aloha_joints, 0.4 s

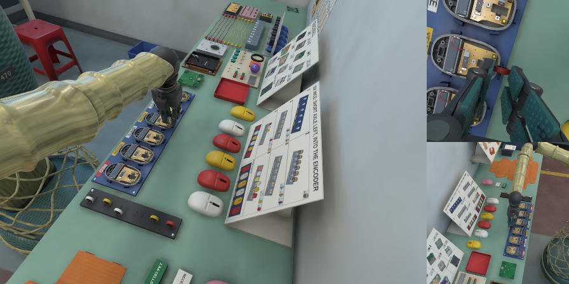R joints 102 18 73 110 97 63 1, 614 156 71, 1 19 -98, 100 -3 0, 21. Torso joints 578. Camera 837 -395 632, -7 66 -75, 96 25 13
[1.789, 0.316, 1.279, 1.914, 1.692, 1.099, 0.014, 0.19, 0.578]

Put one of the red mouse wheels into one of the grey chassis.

[1.771, 0.124, 1.309, 1.787, 1.687, 1.105, 0.098, 0.09, 0.578]
